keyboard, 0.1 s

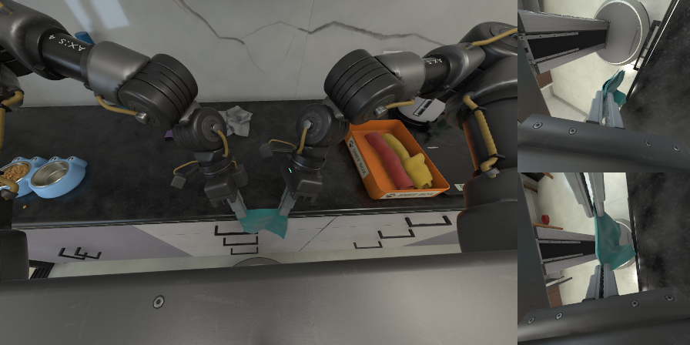R 61 396 160, -27 87 -42, -11 40 91, 3. L -42 397 155, 31 87 -39, 1 41 91, 6. Base. Head -3 56. Camera 521, 0 83 56, 100 0 0

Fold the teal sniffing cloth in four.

R> x3
